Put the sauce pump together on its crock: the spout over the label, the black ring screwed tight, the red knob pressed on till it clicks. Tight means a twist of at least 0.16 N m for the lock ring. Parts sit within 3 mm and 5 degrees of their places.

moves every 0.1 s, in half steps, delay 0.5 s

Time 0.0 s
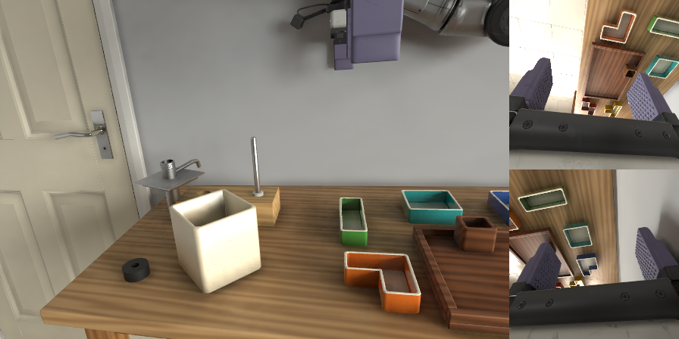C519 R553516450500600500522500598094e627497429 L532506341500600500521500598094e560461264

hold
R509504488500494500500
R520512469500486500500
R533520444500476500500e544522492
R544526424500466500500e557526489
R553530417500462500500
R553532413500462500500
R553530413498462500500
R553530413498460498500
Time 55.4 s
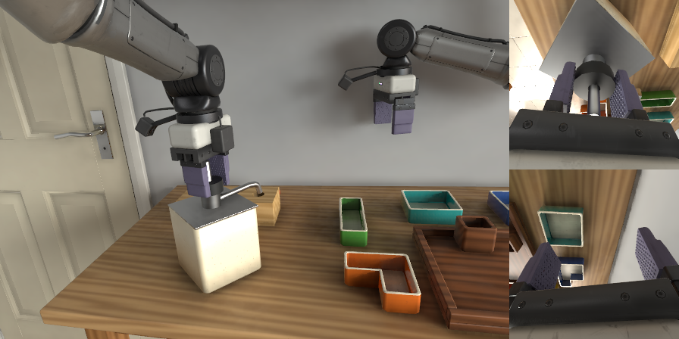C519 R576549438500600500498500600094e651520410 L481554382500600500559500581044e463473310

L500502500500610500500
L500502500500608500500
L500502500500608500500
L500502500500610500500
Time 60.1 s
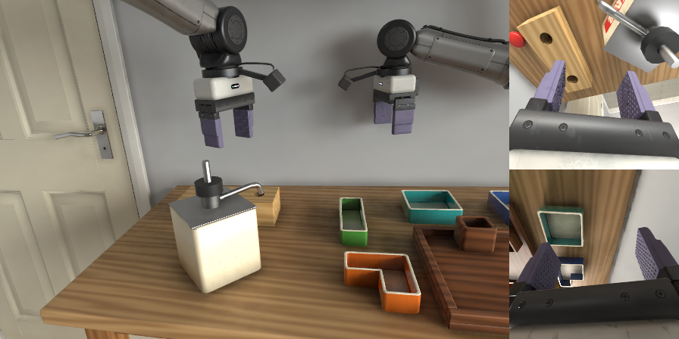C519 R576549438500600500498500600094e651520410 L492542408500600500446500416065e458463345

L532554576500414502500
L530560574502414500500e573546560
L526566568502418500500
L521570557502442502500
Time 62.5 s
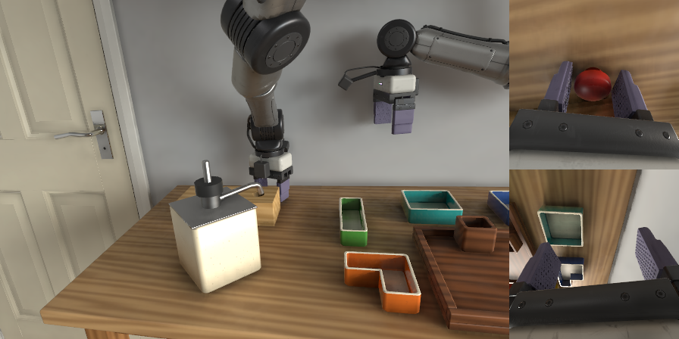C519 R576549438500600500498500600094e651520410 L508591450500600500581500442049e509495385

hold
hold
L500478500
L498454498
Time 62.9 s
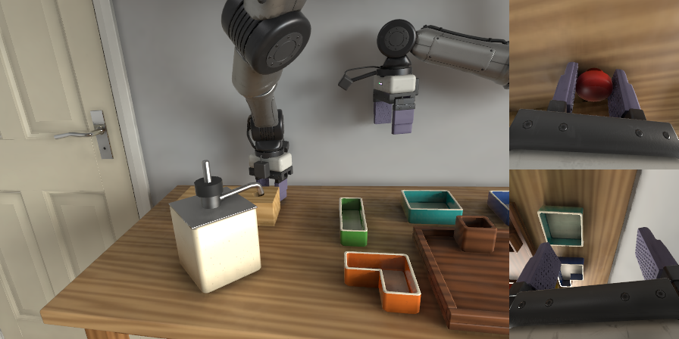C519 R576549438500600500498500600094e651520410 L508591450500600500581500442039e509495385

L489426487e414476463
L487408473e400466452
L482402457
L477408445
L474418434
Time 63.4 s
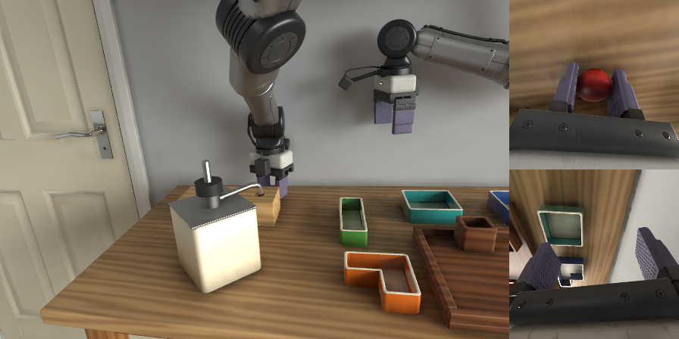C519 R576549438500600500498500600094e651520410 L508586450500600500581500442038e503494383

L470426424
L466434418
L463440414
L463448412
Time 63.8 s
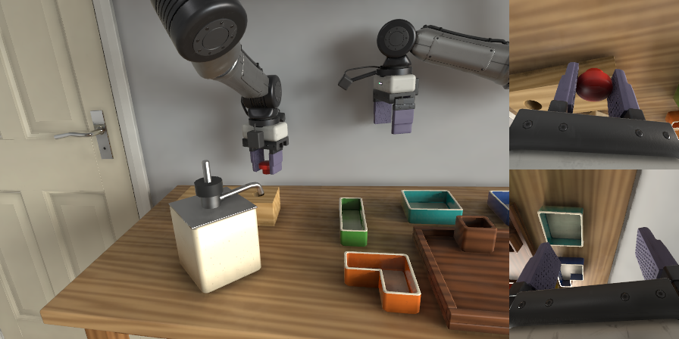C519 R576549438500600500498500600094e651520410 L505566442500600500581501442038e483487371

L461452408e451456411
L461458406e457454409
L461460404e465454406
L461464402e473454402
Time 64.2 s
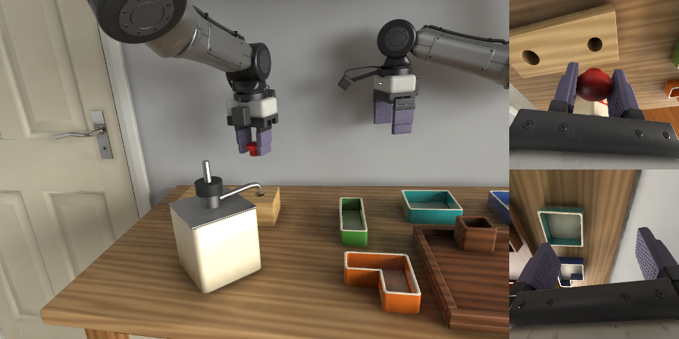C519 R576549438500600500498500600094e651520410 L498551425500600500581500442038e468479353

L461468404e479450403
L463476410
L468486422
L479500449
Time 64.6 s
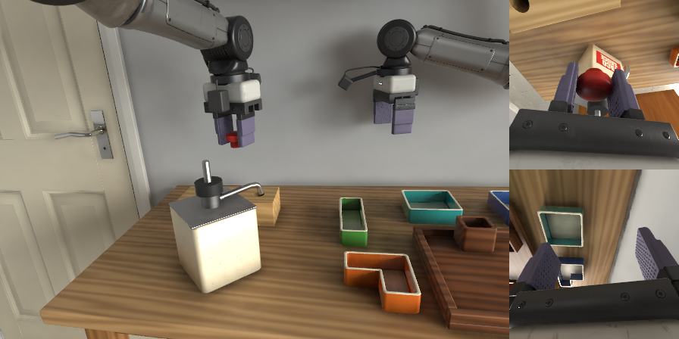C519 R576549438500600500498500600094e651520410 L490541405500600500581500442038e459470333

L489512475
L496512492
hold
hold
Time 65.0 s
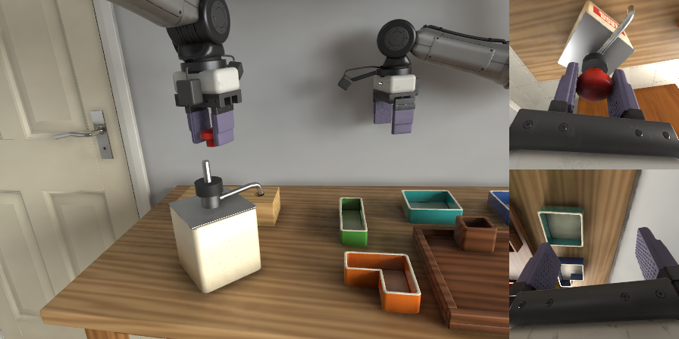C519 R576549438500600500498500600094e651520410 L483536387500600500581500442038e457462318

hold
L500502500
L500506500
L500508500
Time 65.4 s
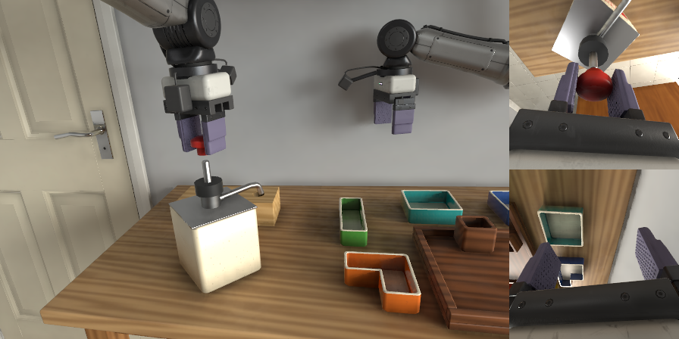C519 R576549438500600500498500600094e651520410 L481538382500600500581500442038e457459311

L500508500
L500510500
L500510500
L500510500
L500508500
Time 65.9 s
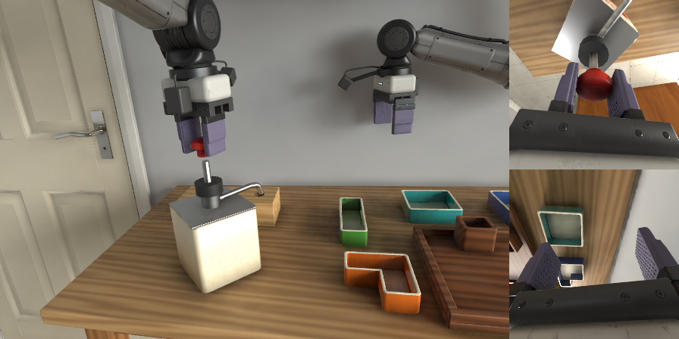C519 R576549438500600500498500600094e651520410 L481539382500600500581500442038e457460311

L500510500
L500510500
L500510500
L500508500
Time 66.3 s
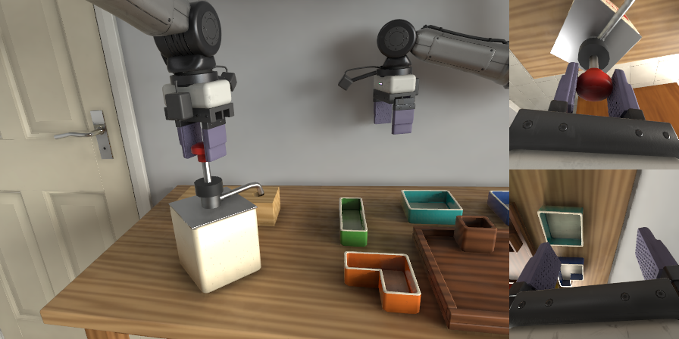C519 R576549438500600500498500600094e651520410 L481541382500600500581500442038e457461312

L500508500
L500510500
L500510500
hold
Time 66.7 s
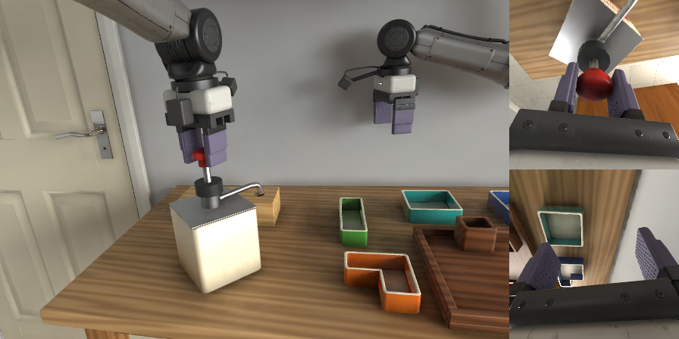C519 R576549438500600500498500600094e651520410 L481543382500600500581500442038e457462312

L502510498
hold
hold
L502506498
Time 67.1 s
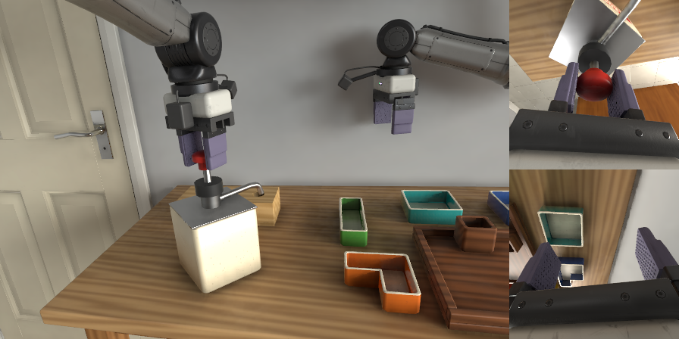C519 R576549438500600500498500600094e651520410 L481544382500600500581500442038e457462313

L502502498502500500514
L500500498
L500500500500500500500
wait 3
L500496500500500500518
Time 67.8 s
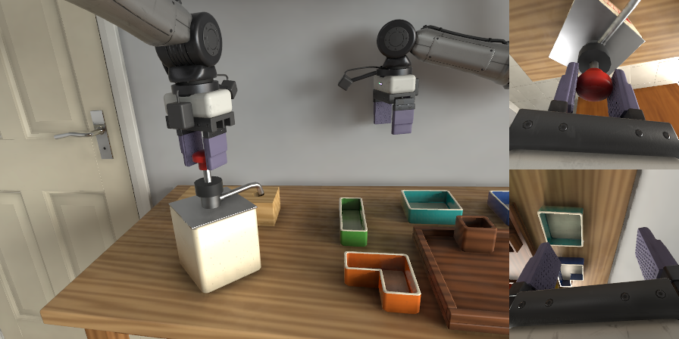C519 R576549438500600500498500600094e651520410 L481544382500600500581500442038e457462312

L500478500
L500456500
L500430500
L500414500
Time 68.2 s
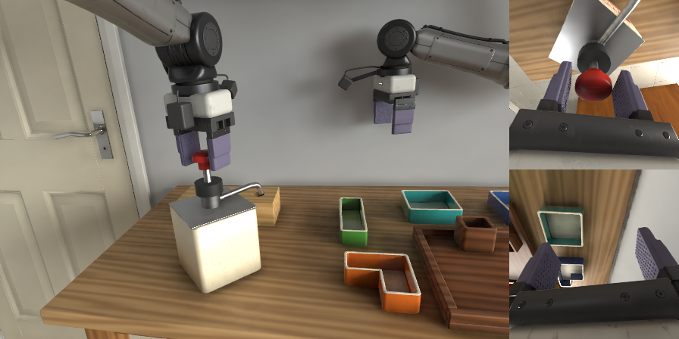C519 R576549438500600500498500600094e651520410 L481544382500600500581500442052e458462312

L500414500
L500424500
L500444500
L498464500
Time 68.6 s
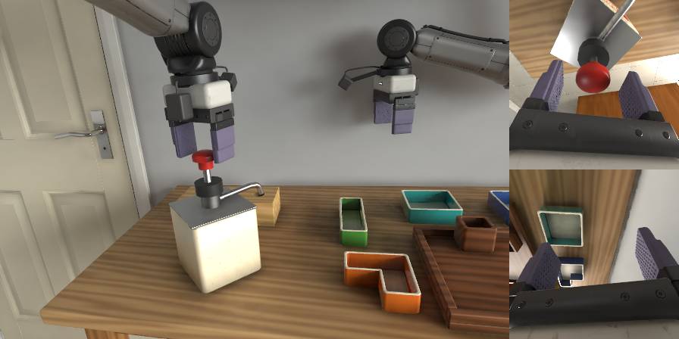C519 R576549438500600500498500600094e651520410 L481537382500600500581500442070e456458310

L500484500
hold
L500500500
hold
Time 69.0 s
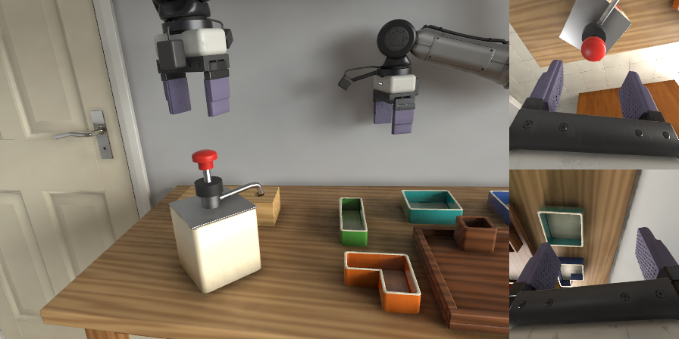C519 R576549438500600500498500600094e651520410 L481519382500600500581500442070e455452307

hold
hold
hold
hold
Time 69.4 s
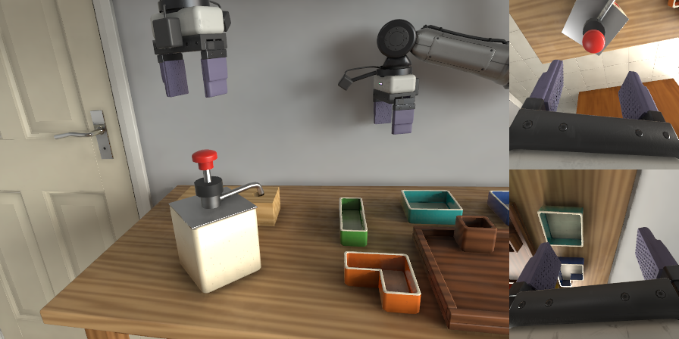C519 R576549438500600500498500600094e651520410 L481516382500600500581500442070e455451307

hold
hold
hold
hold
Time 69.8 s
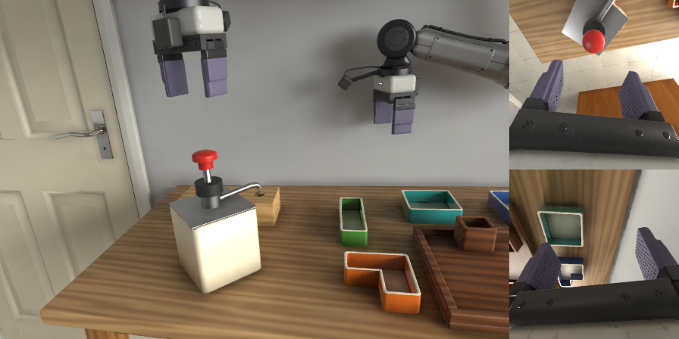C519 R576549438500600500498500600094e651520410 L481516382500600500581500442070e455451307

hold
hold
hold
hold
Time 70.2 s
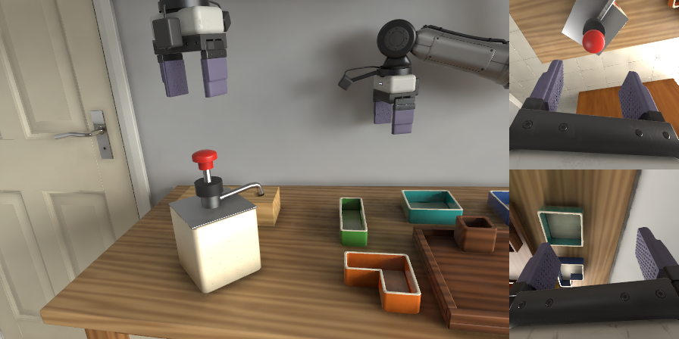C519 R576549438500600500498500600094e651520410 L481516382500600500581500442070e455451307

done
